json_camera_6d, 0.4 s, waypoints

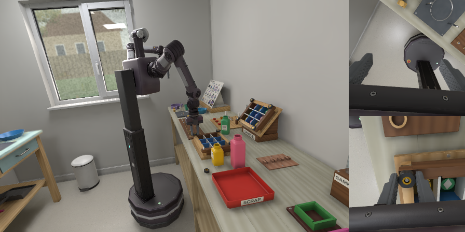R 141 118 1196, 9 95 29, 99 -13 11, 28. L -98 -407 1839, 10 95 29, 62 17 -76, 110. Base. Camera 552, -10 -95 -30
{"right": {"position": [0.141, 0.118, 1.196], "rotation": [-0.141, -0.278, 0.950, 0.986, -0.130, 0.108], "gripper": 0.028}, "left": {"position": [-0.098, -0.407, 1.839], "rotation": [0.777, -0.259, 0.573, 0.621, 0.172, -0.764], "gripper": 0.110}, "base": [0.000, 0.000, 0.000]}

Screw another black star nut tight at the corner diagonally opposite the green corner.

{"right": {"position": [0.141, 0.119, 1.195], "rotation": [0.568, -0.301, 0.766, 0.817, 0.093, -0.569], "gripper": 0.017}, "left": {"position": [-0.098, -0.407, 1.839], "rotation": [0.777, -0.259, 0.573, 0.621, 0.172, -0.765], "gripper": 0.110}, "base": [0.000, 0.000, 0.000]}
